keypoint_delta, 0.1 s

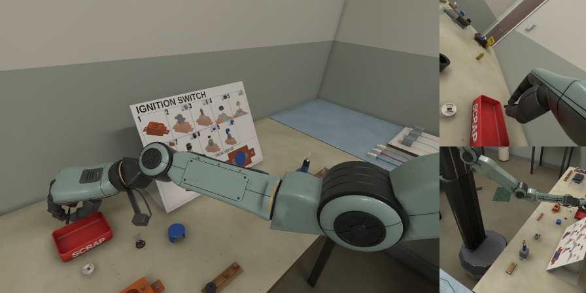R -309 433 377, -48 87 16, -87 -43 -24, 0, tips 20 44 148, 22 66 150, 8 52 84, -13 50 75. Base. Camera 508, 4 52 85, 100 -7 0

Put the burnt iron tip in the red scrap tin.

R500510500t500502499i500497499m500500500r500500500
